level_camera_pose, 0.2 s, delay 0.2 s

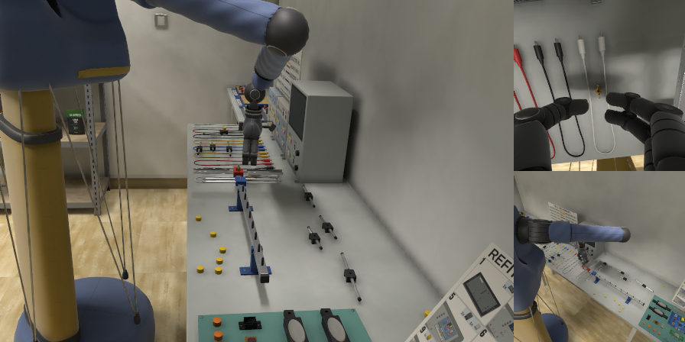R 9 603 1620, -1 100 -2, -5 -2 -100, 24, tips 0 -28 159, 15 19 160, -15 19 160. Base. Camera 676, 2 37 93, 100 -6 0
R502651655499600498495498400024t500500500i500500500m500500500 B500500500

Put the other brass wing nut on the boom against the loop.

R502661655499600499514499401017t500505499i500498499m500498500
